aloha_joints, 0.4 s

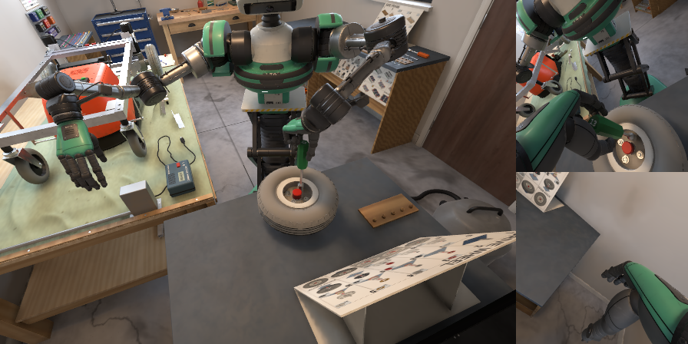R joints 64 52 -23 66 72 -87 -29, 584 -436 281, 0 0 -100, 89 46 0, 95, tips 15 -8 124, 21 102 126, 4 102 125, -12 103 122, -27 100 104. L joints 112 24 -114 66 146 -98 -114, 473 103 254, 1 0 -100, 88 48 1, 39, tips 15 -20 124, 24 -74 125, 6 -74 125, -10 -41 61, -21 -39 56. Torso joints 320. Base. Camera 1016 49 690, -72 -11 -69, -8 99 -7
[1.958, 0.414, -1.998, 1.151, 2.545, -1.713, -1.994, 0.41, 0.015, -0.020, 0.124, 0.024, -0.074, 0.125, 0.006, -0.074, 0.125, -0.010, -0.041, 0.061, -0.021, -0.039, 0.056, 1.121, 0.902, -0.401, 1.156, 1.252, -1.514, -0.507, 0.99, 0.015, -0.008, 0.124, 0.021, 0.102, 0.126, 0.004, 0.102, 0.125, -0.012, 0.103, 0.122, -0.027, 0.100, 0.104, 0.320, 0.000, 0.000, 0.000]

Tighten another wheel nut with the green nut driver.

[2.024, 0.748, -1.977, 1.556, 2.461, -1.158, -1.195, 0.41, 0.015, -0.020, 0.124, 0.024, -0.074, 0.125, 0.006, -0.073, 0.125, -0.010, -0.041, 0.066, -0.021, -0.039, 0.059, 1.121, 0.903, -0.400, 1.158, 1.253, -1.515, -0.507, 0.99, 0.015, -0.009, 0.124, 0.021, 0.102, 0.125, 0.004, 0.102, 0.125, -0.012, 0.103, 0.122, -0.028, 0.102, 0.104, 0.319, 0.000, 0.000, 0.000]
